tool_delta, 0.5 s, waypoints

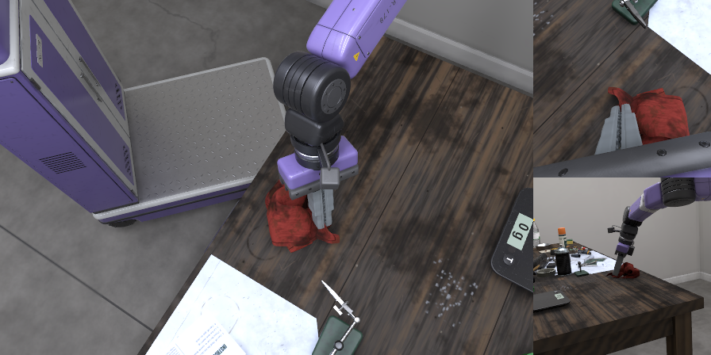R 57 713 229, 9 92 -37, -92 -7 -39, 3. Camera 1618, -5 92 39, 100 5 0

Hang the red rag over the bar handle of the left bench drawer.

R457543490500500500503
